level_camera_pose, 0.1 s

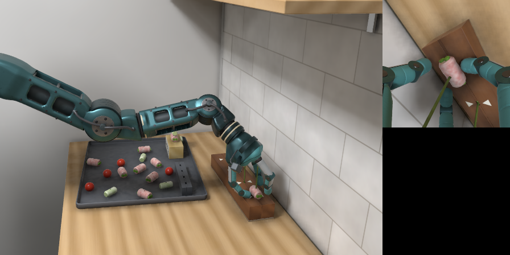R 180 514 941, 38 92 2, -63 25 74, 44, tips 0 -30 153, 26 15 153, -26 15 152. Base. Camera 587, 0 35 94, 100 -1 0
R545629485538592502437525574044t500500500i500500500m500500500 B500500500

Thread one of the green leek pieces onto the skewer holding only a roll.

Rm499500500
